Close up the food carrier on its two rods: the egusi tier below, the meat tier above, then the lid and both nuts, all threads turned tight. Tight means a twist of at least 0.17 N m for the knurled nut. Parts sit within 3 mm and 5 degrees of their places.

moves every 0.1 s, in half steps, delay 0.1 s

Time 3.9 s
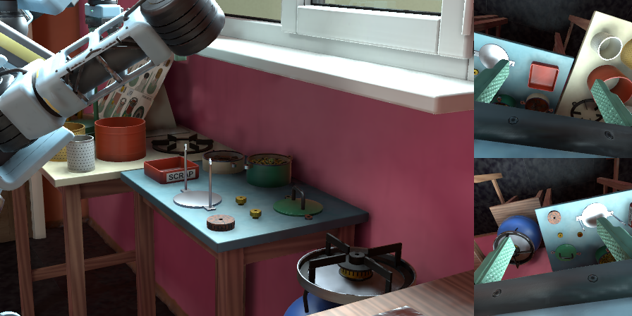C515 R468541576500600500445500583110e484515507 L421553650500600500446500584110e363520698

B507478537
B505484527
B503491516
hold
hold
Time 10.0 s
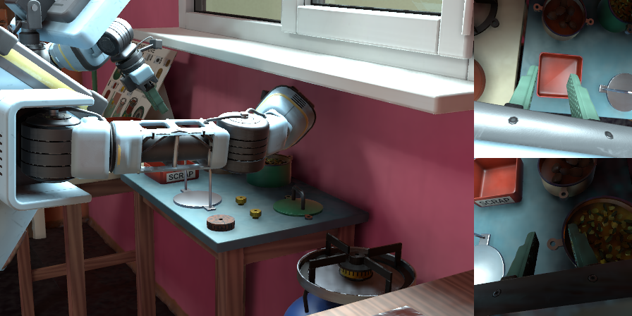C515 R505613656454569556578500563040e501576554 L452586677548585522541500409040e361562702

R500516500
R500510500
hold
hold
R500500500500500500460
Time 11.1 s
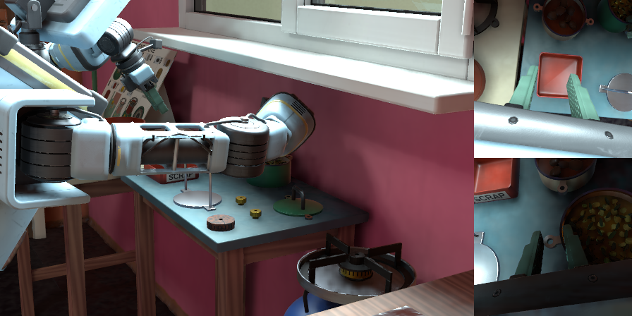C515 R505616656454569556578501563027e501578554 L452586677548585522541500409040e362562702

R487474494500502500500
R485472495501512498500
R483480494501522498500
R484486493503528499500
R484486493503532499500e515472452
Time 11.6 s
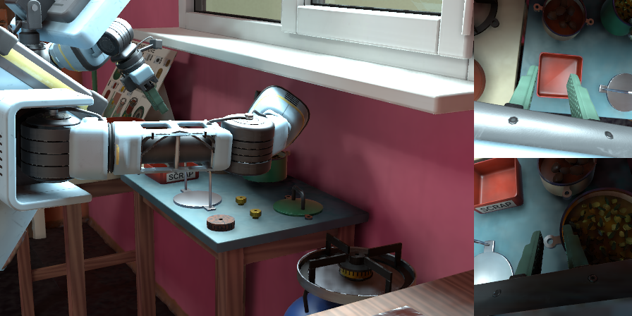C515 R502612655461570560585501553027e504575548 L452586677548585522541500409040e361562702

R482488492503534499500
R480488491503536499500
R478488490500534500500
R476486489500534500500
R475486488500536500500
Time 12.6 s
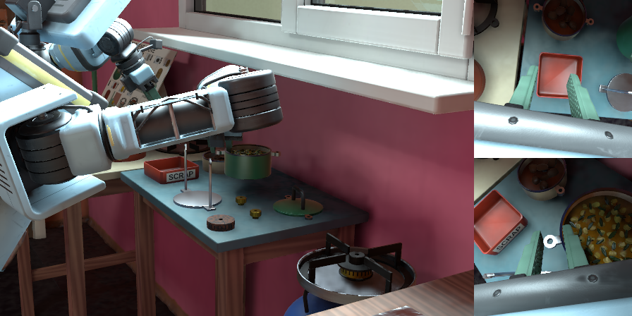C515 R489604648510570571599500486027e505552536 L452586677548585522541500409040e362562702

R471468487500534500500e487472523
R469464486500536500500e486472526
R467460485501536498500e481466531
R467456485501534498500e479462532
R465454484500534500500e473456536
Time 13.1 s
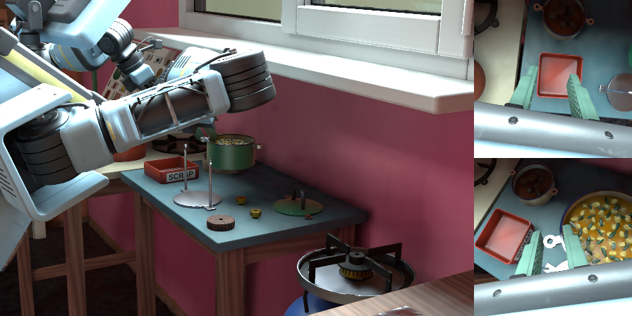C515 R481595645531569565590500457027e502545541 L452586677548585522541500409040e362562702

R465454484500536500500e468456541
R469456486499534497500e471470544
R470462484498534499500e474486547
R472470485500536500500
R474478486500534500500
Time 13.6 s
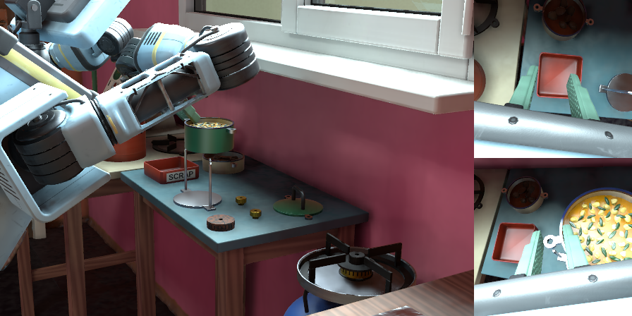C515 R472584641550569552571501430027e495537552 L452586677548585522541500409040e362562702

R469490486498530499500
R462504483498526499500
R464532483498522499500
R470556484498520499500
R479556488498516499500
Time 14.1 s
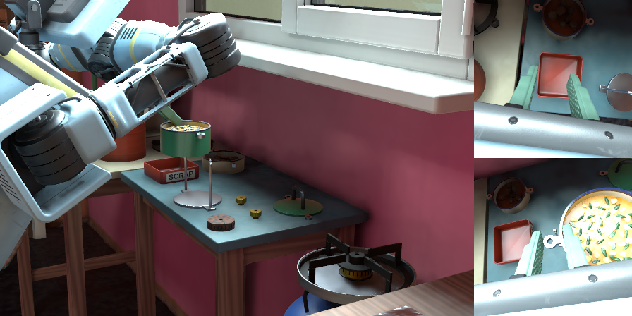C515 R463587636562570537551501414027e486534564 L452586677548585522541500409040e362562702

R486538492498510499500e487510525
R492518494
hold
hold
hold
R511500505498502499500
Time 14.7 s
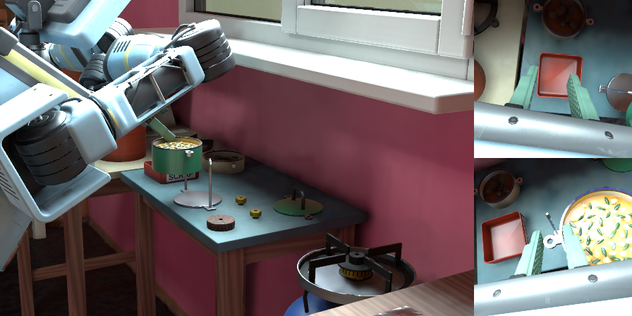C515 R461595635564570533545501411027e484537570 L452586677548585522541500409040e362562702

R524500511496502498500
R532500517
R534500518
R532500517499500497500
R528502515
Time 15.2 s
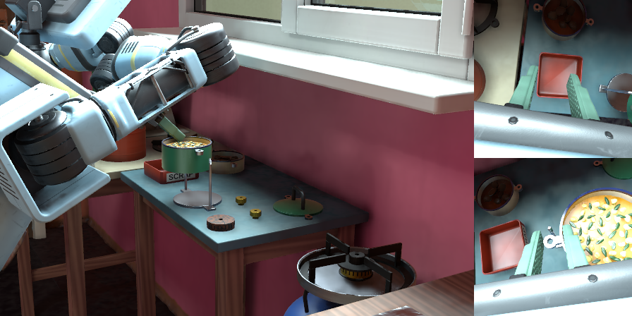C515 R468595639564570532544499410027e486539568 L452586677548585522541500409040e362562702

R519504511
R509506504
hold
hold
hold
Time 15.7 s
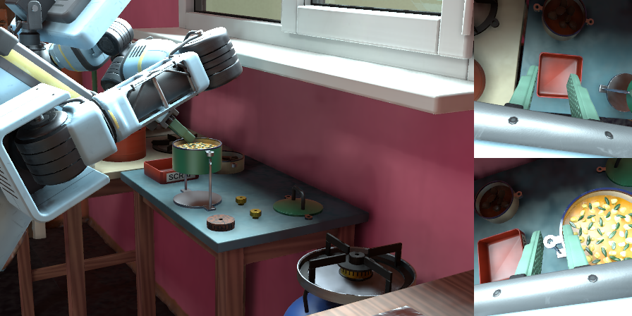C515 R472597641565569532544499410027e487540568 L452586677548585522541500409040e362562702

R500500500
R500502500
R500506500
R500506500
R500506500
R500506500498500499500
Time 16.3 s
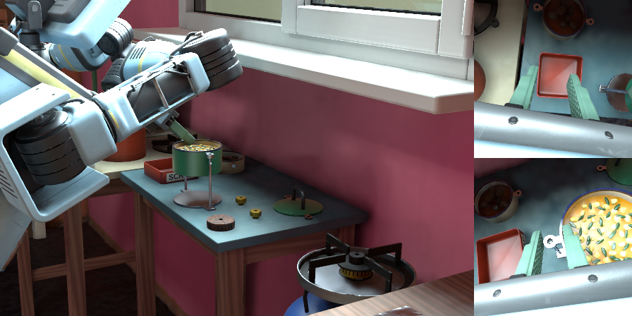C515 R472598641565569532544499410027e487541568 L452586677548585522541500409040e362562702

R498506499
R498506499
R500508500
R500510500
R498508499
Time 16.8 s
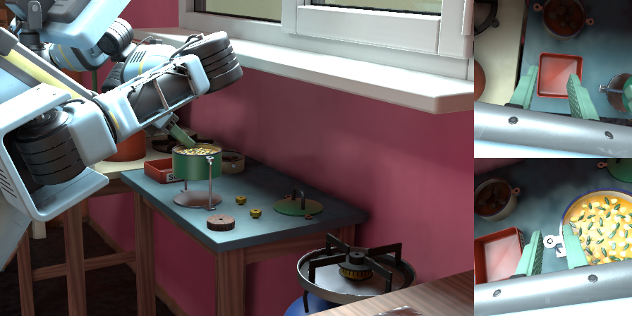C515 R472600641565569531544499410027e487543569 L452586677548585522541500409040e362562702

R498508499e497496503
R501508498
R501508498
R500510500
R498510499
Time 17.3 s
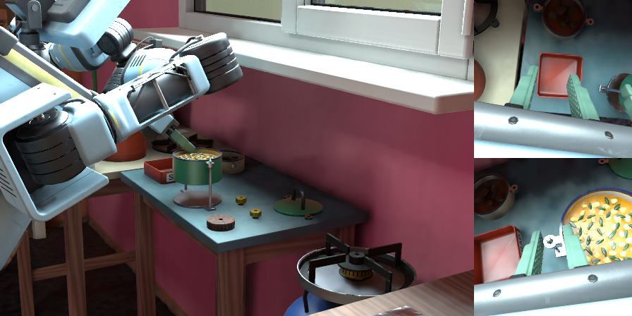C515 R472603641565569531544499410027e487543570 L452586677548585522541500409040e362562702

R498508499
R498508499
R500510500
R500510500
R500508500
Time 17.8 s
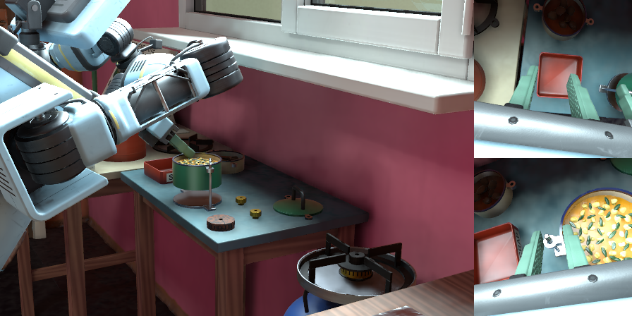C515 R472606641565569531544499410027e487545570 L452586677548585522541500409040e362562702

R498508499
R499508497
R501510498
R500510500
R500508500
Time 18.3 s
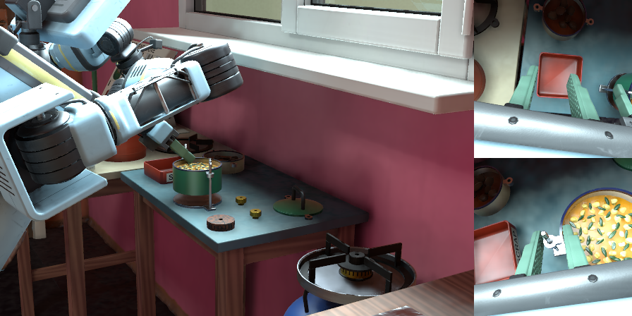C515 R472609641565569531545499410027e487546571 L452586677548585522541500409040e362562702

R498508499
R498508499
R500510500
R500510500
R500508500
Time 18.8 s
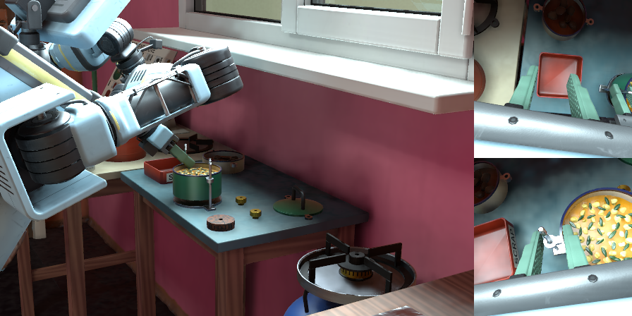C515 R472612641565569531544499410027e487548572 L452586677548585522541500409040e362562702

R499508497
R499508497
R500510500
R500510500
R500498500
